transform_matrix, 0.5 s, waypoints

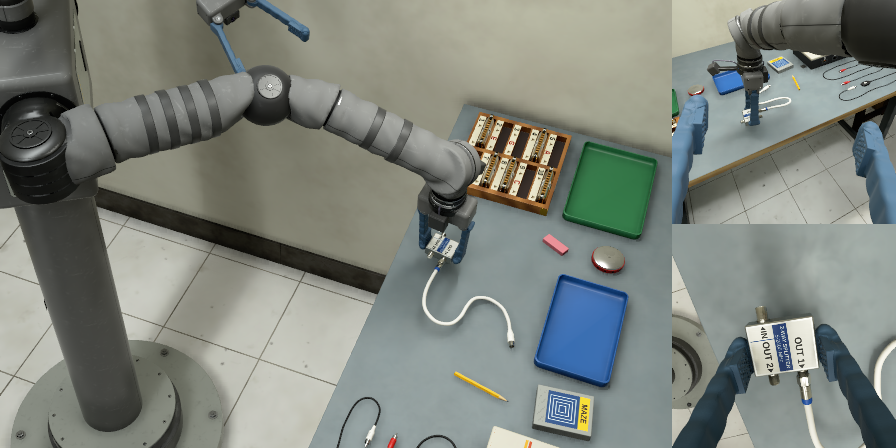R 715 -242 869, 8 13 -99, 76 -65 -3, 54. L 437 -9 1185, 50 -80 -34, -87 -45 -22, 124. Camera 243 -1366 2241, 15 66 -74, 98 -21 2
right matrix: 0.650 0.755 0.081 0.715 0.744 -0.655 0.131 -0.242 0.152 -0.025 -0.988 0.869; gripper: 0.054
left matrix: -0.020 -0.866 0.499 0.437 -0.407 -0.449 -0.796 -0.009 0.913 -0.219 -0.344 1.185; gripper: 0.124

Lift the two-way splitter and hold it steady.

right matrix: 0.897 0.437 0.070 0.715 0.430 -0.898 0.094 -0.235 0.104 -0.054 -0.993 0.893; gripper: 0.044
left matrix: -0.020 -0.866 0.499 0.438 -0.407 -0.449 -0.795 -0.009 0.913 -0.219 -0.344 1.184; gripper: 0.118
